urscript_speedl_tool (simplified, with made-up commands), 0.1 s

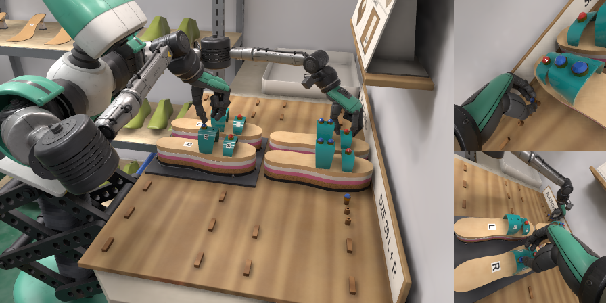R -41 423 887, 1 100 -1, 79 0 61, 18, tips 15 30 124, 24 64 125, 6 63 125, -10 40 61, -22 40 55. L 337 531 997, 4 100 -2, -85 5 53, 9, tips 15 -35 124, 24 -59 125, 6 -58 125, -10 -42 57, -22 -41 52. Base. Camera 581, 0 51 86, 100 0 0

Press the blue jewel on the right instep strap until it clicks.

right: speedl(in_tool([-0.005, 0.003, 0.040, 0.00, 0.00, 0.00]), a=5)
right: rq_move(206)
right: set_thumb([0.000, 0.000, 0.000])
right: set_index([0.000, 0.000, 0.000])
right: set_middle([0.000, 0.000, 0.000])
right: set_ring([0.000, 0.000, 0.000])
right: set_little([-0.004, 0.010, 0.004])
left: speedl(in_tool([0.000, 0.000, 0.000, 0.00, 0.00, 0.00]), a=5)
left: rq_move(255)
left: set_thumb([0.000, 0.000, 0.000])
left: set_index([0.000, 0.000, 0.000])
left: set_middle([0.000, 0.000, 0.000])
left: set_ring([0.000, 0.000, 0.000])
left: set_little([0.000, 0.000, 0.000])
set_base([0.000, 0.000, 0.00])
